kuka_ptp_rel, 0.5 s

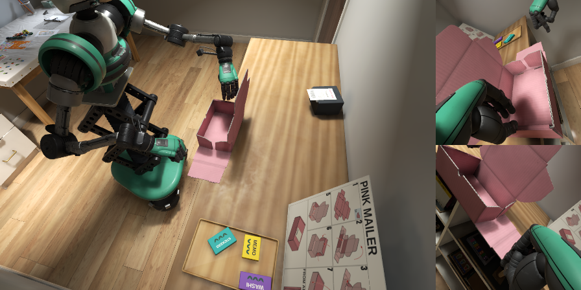R joints -23 29 34 132 54 -68 -15, 382 -368 862, 15 3 -99, 97 21 16, 0, tips 21 44 80, 18 46 124, 6 44 74, -10 40 66, -22 39 60. L joints 64 13 -50 76 74 -71 -35, 551 -69 915, 1 -12 -99, -19 97 -12, 10, tips 15 -34 124, 21 -59 125, 4 -60 125, -13 -60 122, -27 -62 109. Torso joints 243. Base. Camera 616 -870 1591, -9 61 -79, 100 7 -6

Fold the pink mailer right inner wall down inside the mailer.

R: PTP_REL {A1 -1.42, A2 -1.12, A3 0.95, A4 0.16, A5 0.52, A6 0.90, A7 -1.36}
L: PTP_REL {A1 -0.03, A2 0.06, A3 0.00, A4 0.16, A5 -0.03, A6 -0.01, A7 0.09}
L: GRIP(10.0)
